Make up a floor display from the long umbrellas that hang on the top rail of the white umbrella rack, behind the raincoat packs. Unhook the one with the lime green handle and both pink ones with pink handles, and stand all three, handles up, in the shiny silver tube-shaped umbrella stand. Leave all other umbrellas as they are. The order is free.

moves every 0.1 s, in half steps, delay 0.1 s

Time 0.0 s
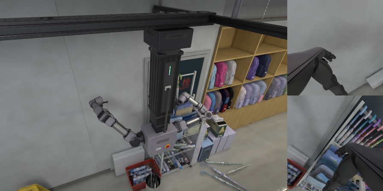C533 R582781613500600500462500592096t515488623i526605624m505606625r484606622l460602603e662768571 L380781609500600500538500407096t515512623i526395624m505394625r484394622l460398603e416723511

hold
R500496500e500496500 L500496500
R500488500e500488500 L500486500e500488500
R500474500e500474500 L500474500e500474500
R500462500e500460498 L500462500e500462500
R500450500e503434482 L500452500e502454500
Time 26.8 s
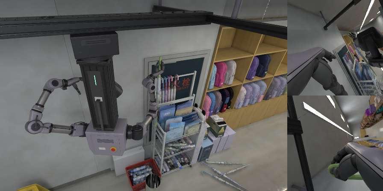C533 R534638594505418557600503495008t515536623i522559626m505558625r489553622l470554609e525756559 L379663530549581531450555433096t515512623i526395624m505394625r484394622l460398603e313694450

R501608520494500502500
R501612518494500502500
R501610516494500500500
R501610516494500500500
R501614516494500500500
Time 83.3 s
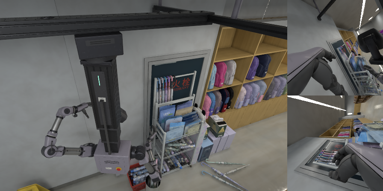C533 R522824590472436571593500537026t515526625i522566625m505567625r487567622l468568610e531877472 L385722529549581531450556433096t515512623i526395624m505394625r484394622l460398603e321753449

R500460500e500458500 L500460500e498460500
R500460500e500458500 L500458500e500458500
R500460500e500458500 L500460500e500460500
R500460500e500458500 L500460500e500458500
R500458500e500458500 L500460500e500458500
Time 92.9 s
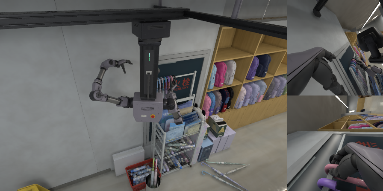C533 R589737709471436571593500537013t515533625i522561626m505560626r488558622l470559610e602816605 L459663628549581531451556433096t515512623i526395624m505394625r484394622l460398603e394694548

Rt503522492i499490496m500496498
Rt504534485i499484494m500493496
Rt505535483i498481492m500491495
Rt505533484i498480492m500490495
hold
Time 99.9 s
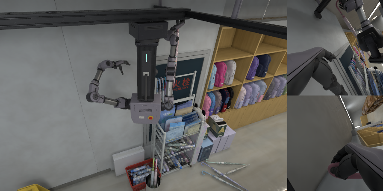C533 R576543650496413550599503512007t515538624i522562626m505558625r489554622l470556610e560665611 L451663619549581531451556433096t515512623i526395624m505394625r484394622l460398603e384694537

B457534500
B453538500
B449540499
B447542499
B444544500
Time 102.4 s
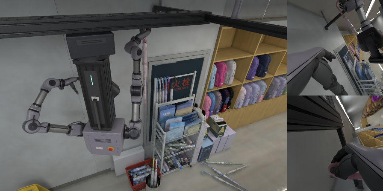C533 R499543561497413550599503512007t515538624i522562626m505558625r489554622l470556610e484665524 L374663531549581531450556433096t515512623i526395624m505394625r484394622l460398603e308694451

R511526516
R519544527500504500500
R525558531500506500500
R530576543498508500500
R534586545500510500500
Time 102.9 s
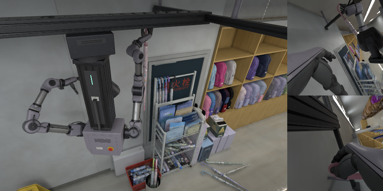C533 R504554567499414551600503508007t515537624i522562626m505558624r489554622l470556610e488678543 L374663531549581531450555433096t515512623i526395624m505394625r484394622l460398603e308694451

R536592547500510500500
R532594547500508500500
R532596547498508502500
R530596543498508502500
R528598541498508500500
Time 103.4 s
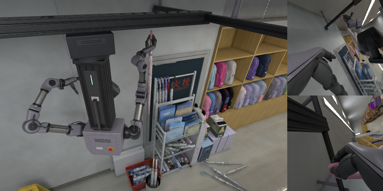C533 R513578579503415552600504500007t515538624i522562626m505558625r489554622l470556610e495703560 L374663531549581531450555433096t515512623i526395624m505394625r484394622l460398603e308694451

R524602539498506500500
R521602535498504500500
R515602531498504500500
R511606528496502500500
R507604524
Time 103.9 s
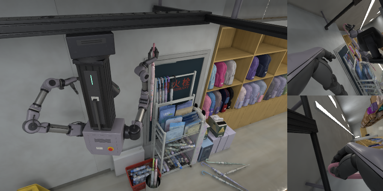C533 R518606588506416554600504495007t515538624i522562626m505558625r489554622l470556610e503730567 L374663531549581531450555433096t515512623i526395624m505394625r484394622l460398603e308694451

R505606524496502498500
R503604522
R503608522496500500500
R501606522496498500500
R501606520494500500500
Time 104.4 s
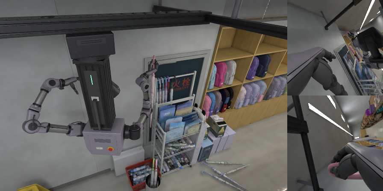C533 R520635594505418557600503495007t515538624i522562626m505558625r489554622l470556610e509757564 L374663531549581531450555433096t515512623i526395624m505394625r484394622l460398603e308694451

R501606520494500500500
R501606518494500502500
R501608518494500502500t506527488i498474488
R499604516494500500500
R499606514494500500500
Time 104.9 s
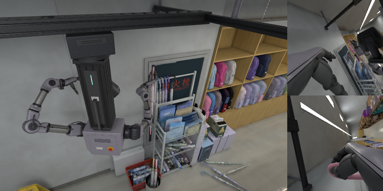C533 R520664599506421561600503495008t515537624i522562626m505558625r489554622l470556610e512782554 L374663531549581531450556433096t515512623i526395624m505394625r484394622l460398603e308694451

R500608512494500502500
R500608510494500502500
R500608508494500500500
R500608506494500500500
R500610504494500500500
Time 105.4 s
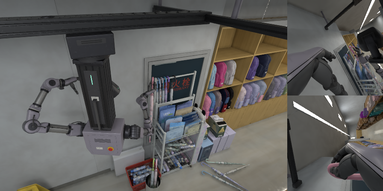C533 R520693601506424565600503495008t515537624i522562626m505558625r489554622l470556610e512803536 L374663531549581531450556433096t515512623i526395624m505394625r484394622l460398603e308694451

R500606498494500502500
R500608490494500502500
R499606480494500500500
R499606474494500500500
R497606468492498500500
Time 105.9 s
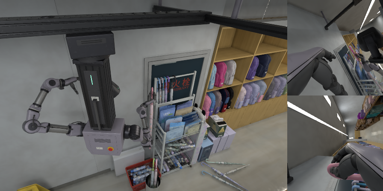C533 R520722599506428569600503495008t515537624i522562625m505558625r489554622l470556610e508818513 L374663531549581531450556433096t515512623i526395624m505394625r484394622l460398603e308694451

R498604462492500502500
R498600460494500502500
R498600460496500500500
R498602458496500500500
R498602460496500500500
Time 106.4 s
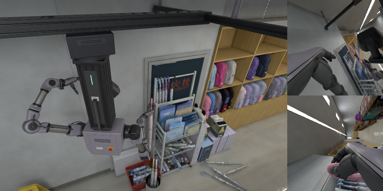C533 R519750589506432573600503495008t515537624i522562625m505558625r489554622l470556610e499826485 L374663531549581531450556433096t515512623i526395624m505394625r484394622l460398603e308694451

R498604462
R499604464
R499606466
R499606468
R499606466500500498500
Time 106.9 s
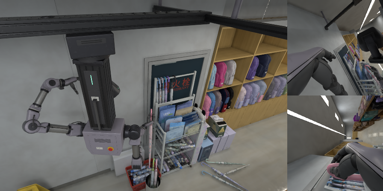C533 R519778579505433574600503495008t515537624i522562625m505558625r489554622l470556610e480826466 L374663531549581531450556433096t515512623i526395624m505394625r484394622l460398603e308694451

R499604466
R497604468502500496500
R497604470
R499602470
R501594474
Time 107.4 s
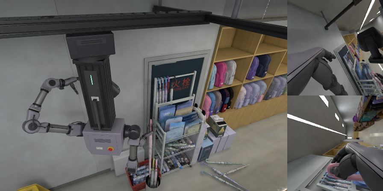C533 R518806570503432573600500496008t515537624i522562625m505558625r489554622l470556610e475824461 L374663531549581531450556433096t515512623i526395624m505394625r484394622l460398603e308694451

R499588480
R499574486
R500562488
R500548492
R500534496
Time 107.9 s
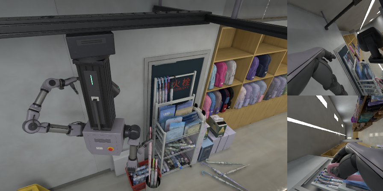C533 R518827565504432573600500495008t515537624i522562625m505558625r489554622l470556610e475825464 L374663531549581531450555433096t515512623i526395624m505394625r484394622l460398603e308694451

R500518498
hold
hold
hold
hold
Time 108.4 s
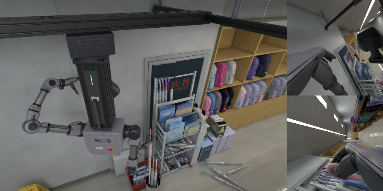C533 R518830564504432573600501495008t515537624i522562625m505558625r489554622l470556610e475825465 L374663531549581531450556433096t515512623i526395624m505394625r484394622l460398603e308694451

hold
R502500502
hold
hold
hold
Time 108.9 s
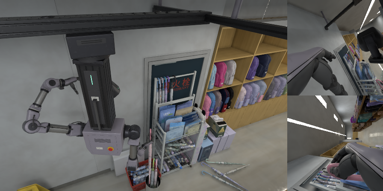C533 R518830565504432573600501495008t515537624i522562625m505558625r489554622l470556610e475825466 L374663531549581531450556433096t515512623i526395624m505394625r484394622l460398603e308694451

R502502510498500498500
R505508520
R509514532500500498500t504527488m500492495
R509522536500500498500
R507532528
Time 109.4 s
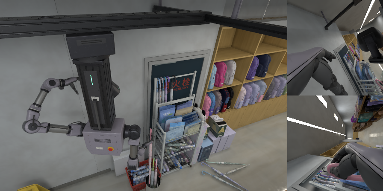C533 R519833569503432573600499495008t515537624i522561625m505558625r489554622l470556610e477827472 L374663531549581531450556433096t515512623i526395624m505394625r484394622l460398603e308694451

R503542516
R502546506
R500548502
R500548500
R500548496500500500500
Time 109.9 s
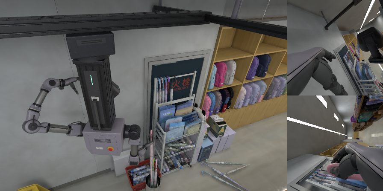C533 R520844572503432573600499495008t514537624i522561625m505558625r489554622l470556610e478827483 L374663531549581531450556433096t515512623i526395624m505394625r484394622l460398603e308694451

R499544486502500500500
R497540476504500498500
R495534468504500498500t506528488m500492496
R493528464504500500500
R494524460506500500500
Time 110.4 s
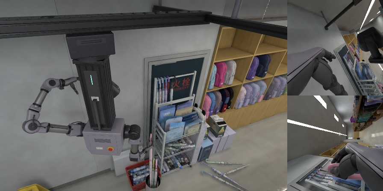C533 R519855566502430571600498495008t514537624i522561625m505558625r489554622l470556610e479827492 L374663531549581531450556433096t515512623i526395624m505394625r484394622l460398603e308694451

R494520460506500500500
R495514468506500500500
R495510474504502500500
R496504488
hold
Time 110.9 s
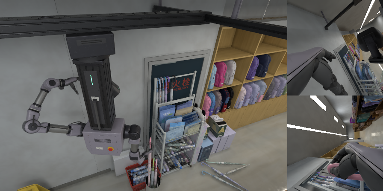C533 R517860557503426568600499495008t514536624i522561625m505557624r489554622l470556610e478827494 L374663531549581531450556433096t515512623i526395624m505394625r484394622l460398603e308694451

hold
hold
R500500502 L500502500
R500506502e502506508 L500506500
R500512500t507529487m500493496e502512504 L500512500e500512500
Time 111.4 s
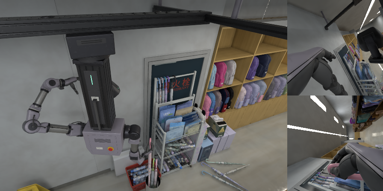C533 R517860557503426568600499495008t514536624i522561625m505557624r489554622l470556610e478827495 L374663531549581531450556433096t515512623i526395624m505394625r484394622l460398603e308695451

R500520500e500522498 L500518500e502520500
R502526500e500528496 L500526500e502526500
R502532502e500536498 L500532500e502534500
R500538500e502538502 L500538500e500538500
R500544500e501538518 L500544500e496544500
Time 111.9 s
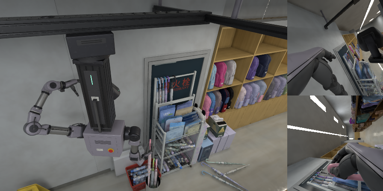C533 R517867557503426567600499495008t515536624i522561625m505557624r489554622l470556610e478834496 L374670531549581531450556433096t515512623i526395624m505394625r484394622l460398603e308702452

R500550502e504532548 L500550500e492548504
R500546502e504532540 L500548500e494546502
R500538502e502538512 L500540500e500540500
R500536500500500500500e501544486 L500536500e504536498
R500540502e500540500 L500538500e502540500
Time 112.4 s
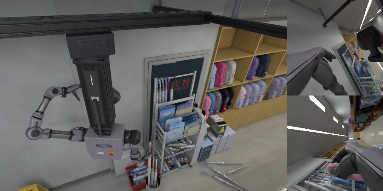C533 R517878557503426567600499495008t515536624i522561625m505557624r489554622l470556610e479844501 L374682531549581531450556433096t515512623i526395624m505394625r484394622l460398603e307714452

R500542502e502540510 L500542500e500542500
R502540502e500544496 L500540500e500542500
R502540500e500542498 L500540500e502540500
R500540498e500542494 L500540500e502540500
R500536504e500542490 L500538500e502538498
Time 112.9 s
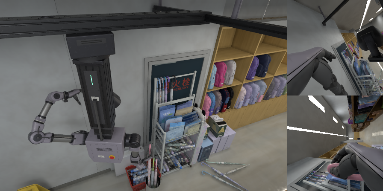C533 R517889557503426567600499495008t515536624i522561625m505557624r489554622l470556610e479854502 L374693531549581531450555433096t515512623i526395624m505394625r484394622l460398603e307725452

R500538500e500542490 L500536500e502538498
R500540500e500542494 L500538500e502538500
R500544502e502540512 L500544500e500544500
R500542500e502540508 L500542500e500542500
R500540502e502540508 L500540500e500542500
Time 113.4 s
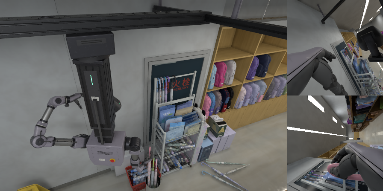C533 R517900557503426567600499495008t515536624i522561625m505557624r489554622l470556610e479865502 L374703531549581531450555433096t515512623i526395624m505394625r484394622l460398603e307735452

R500540500e502540506 L500540500e500540500
R500538502e501544486 L500538500e502540500
R502536502e499544482 L500536500e504538498
R500540498e500544492 L500540500e502540500
R500540502e502540504 L500542500e500542500
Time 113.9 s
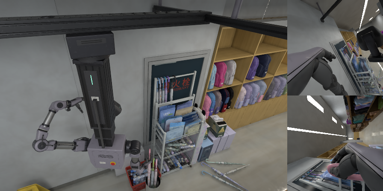C533 R517910557503426567600499495008t515536624i522561625m505557624r489554622l470556610e479876501 L374713531549581531450555433096t515512623i526395624m505394625r484394622l460398603e307746452

R500540502e502538508 L500540500e500540500
R500542500e502540508 L500540500e500542500
R502540500e500540502 L500540500e502540500
R502538502e500542496 L500540500e500540500
R500538502e500540498 L500538500e500540500
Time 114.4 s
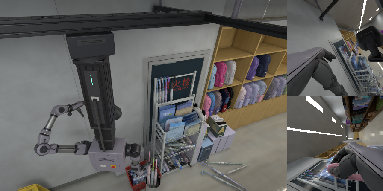C533 R517921557503426567600499495008t515536624i522561625m505557624r489554622l470556610e479886502 L374724531549581531450556433096t515512623i526395624m505394625r484394622l460398603e306756452

R500540500e500540498 L500538500e502540500
R500540500e500544492 L500540500e502540500
R500540500e500540502 L500540500e500540500
R500538502e500540500 L500540500e500540500
R500536504e500542490 L500538500e502538500
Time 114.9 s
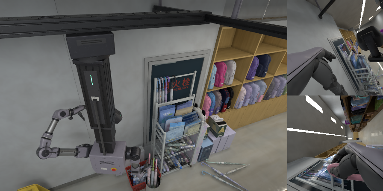C533 R517931557503426567600499495008t515536624i522561625m505557624r489554622l470556610e479896502 L374735531549581531450555433096t515512623i526395624m505394625r484394622l460398603e306767452

R500538500e500542496 L500538500e502538500
R500540498e502538508 L500540500e500540500
R500538502e500542494 L500538502e502538500
R502538502e500540498 L500538500e502538500
R500538500e500542492 L500538498e502538498
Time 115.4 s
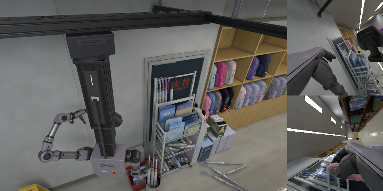C533 R517941557502426567600499495008t515536624i522561625m505557624r489554622l470556610e479907502 L374744531549581531450556433096t515512623i526395624m505394625r484394622l460398603e307777452

R500538502e500542494 L500540500e502540498
R500538502e500540502 L500538502e502538500
R500540500e502540502 L500540500e500540500
R502538502e500542496 L500538500e502540500
R502538500e500542488 L500536500e502538498
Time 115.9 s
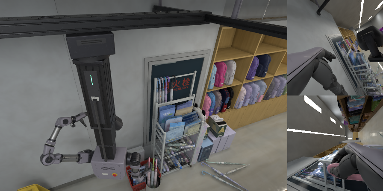C533 R517952557503426567600499495008t515536624i522561625m505557624r489554622l470556610e479917501 L374755531549581531450556433096t515512623i526395624m505394625r484394622l460398603e307787452

R500534500e499546472 L500534500e506534498
R500528500e498548456 L500530500e510530496
R500520500e497534470 L500520500e508522496
R500514500e500518492 L502514500e504514498
Re500506502 Le500506500
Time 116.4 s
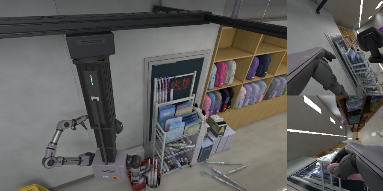C533 R517959557503426567600498495008t515536624i522561625m505557624r489554622l470556610e478926495 L374762531549581531450555433096t515512623i526395624m505394625r484394622l460398603e308794451

hold
hold
R500502500t506526489i498478490m500494497 L500502500
R500504500t502512496i499489496m500497499e502502508
Rt500499500i500500501m500501500e502502508
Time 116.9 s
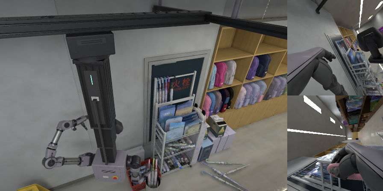C533 R517960557502426567600498495008t515536624i522561625m505557624r489554622l470556610e478926496 L374763531549581531450556433096t515512623i526395624m505394625r484394622l460398603e308794451

Ri500501500r500501500l500501500
hold
Rt500500499i500500499m500501499r500502500l500502500
Rt500499500i500501500m500502500r500503500l499503500
Rt501494500i501505500m500506500r499507500l499506500
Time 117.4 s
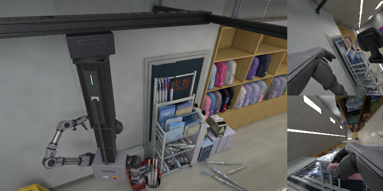C533 R517960557502426567600498495013t514534624i522563625m505560624r488556622l470558610e478926496 L374763531549581531450556433096t515512623i526395624m505394625r484394622l460398603e308794451

R500502494t501489500i501510500m500511500r499508499l499507500
R499504486t500488500i501511500m500511500r499512500l498511500
R499504474t500489500i501511500m500511501r499510500l497515500
R497504464t500490500i501510500m500510501r499511501l497514500
R498500450t500490500i501510500m500511500r499512500l497513500
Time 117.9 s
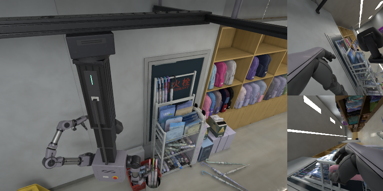C533 R517961552503426568600499495044t515518624i523579625m505576625r487572622l466576610e478927492 L374763531549581531450556433096t515512623i526395624m505394625r484394622l460398603e308794451

R498490442t500489500i501510500m500511500r499513500l498511500
R500466442t500489500i501511500m500511500r499514500l498510499
R502440448t500489500i501511500m500511500r499513500l498508498
R504418458t500490500i501510500m500510500r499511500l498507497
R505402466t500493500i500505500m500506500
